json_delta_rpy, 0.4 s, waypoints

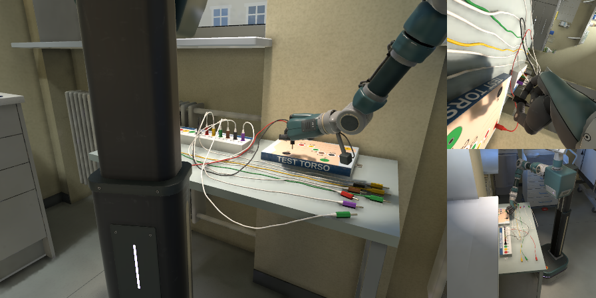R 378 -300 85, 88 14 -45, -16 99 -1, 0, tips 18 36 106, 18 57 108, 7 45 62, -10 43 55, -22 42 50. Base. Camera -495 -178 338, 94 10 -32, 11 -99 1

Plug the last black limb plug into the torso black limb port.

{"arm": {"position": {"x": 22.6, "y": 11.8, "z": -10.4}, "rotation": {"roll": 2.0, "pitch": -5.0, "yaw": -4.7}, "thumb": {"thumb_x": 1.0, "thumb_y": 13.0, "thumb_z": -6.0}, "index": {"index_x": 3.0, "index_y": -14.0, "index_z": -9.0}, "middle": {"middle_x": 0.0, "middle_y": 0.1, "middle_z": 0.6}, "ring": {"ring_x": -0.2, "ring_y": -0.2, "ring_z": 0.5}, "little": {"little_x": 0.4, "little_y": 0.0, "little_z": 0.0}}, "base": {"forward": 0.0, "left": 0.2, "turn_left": 0.0}}
